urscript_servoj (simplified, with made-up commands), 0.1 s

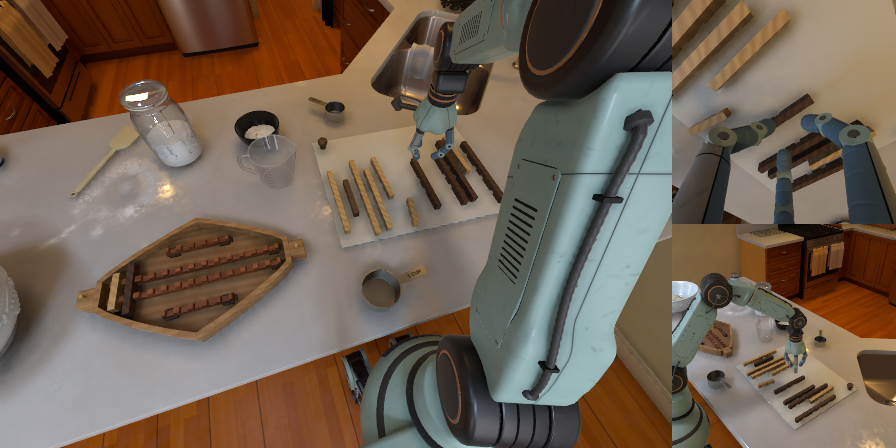R joints 20 21 96 2 54 48, 466 -179 104, 2 -3 -100, 35 -94 3, 37, tips 0 -20 147, 26 15 147, -26 15 147. Torso joints 276. Base. Camera 38 190 596, 49 -15 -86, -30 -96 0
servoj([0.3547, 0.3616, 1.6826, 0.0306, 0.9444, 0.8431])
rq_move(188)
set_thumb([0.000, -0.020, 0.147])
set_index([0.026, 0.015, 0.147])
set_middle([-0.026, 0.015, 0.147])
set_torso([0.276])
set_base([0.000, 0.000, 0.0000])

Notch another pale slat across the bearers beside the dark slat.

servoj([0.4602, 0.4614, 1.5234, 0.0507, 1.0220, 0.9650])
